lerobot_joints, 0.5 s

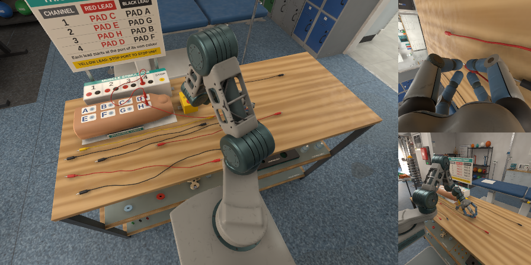R joints 23 -39 36 131 55 19 -47, 497 -257 871, 1 -80 -61, 70 44 -57, 19, tips 0 -19 156, 18 0 156, 0 20 156, -17 0 156. Torso joints 566. Base. Head -18 56. Camera 7 141 1526, 53 -17 -83, -31 -95 0
{"j1.pos": 23.0, "j2.pos": -38.7, "j3.pos": 35.7, "j4.pos": 131.4, "j5.pos": 54.7, "j6.pos": 19.4, "j7.pos": -47.0, "grip.pos": 12, "thumb_x.pos": 0.0, "thumb_y.pos": -18.6, "thumb_z.pos": 155.6, "index_x.pos": 17.9, "index_y.pos": 0.0, "index_z.pos": 156.0, "middle_x.pos": 0.0, "middle_y.pos": 19.5, "middle_z.pos": 156.1, "ring_x.pos": -16.9, "ring_y.pos": 0.0, "ring_z.pos": 155.8, "t1.pos": 566.2, "forward.pos": 0.0, "left.pos": 0.0, "turn_left.pos": 0.0, "pan.pos": -18.1, "tilt.pos": 55.8}

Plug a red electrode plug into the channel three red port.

{"j1.pos": 22.9, "j2.pos": -39.0, "j3.pos": 29.0, "j4.pos": 133.6, "j5.pos": 55.9, "j6.pos": 21.2, "j7.pos": -48.4, "grip.pos": 11, "thumb_x.pos": 0.0, "thumb_y.pos": -18.5, "thumb_z.pos": 156.1, "index_x.pos": 16.2, "index_y.pos": 0.0, "index_z.pos": 155.2, "middle_x.pos": 0.0, "middle_y.pos": 18.2, "middle_z.pos": 155.4, "ring_x.pos": -16.7, "ring_y.pos": 0.0, "ring_z.pos": 155.4, "t1.pos": 566.3, "forward.pos": 0.0, "left.pos": 0.0, "turn_left.pos": 0.0, "pan.pos": -18.0, "tilt.pos": 55.8}
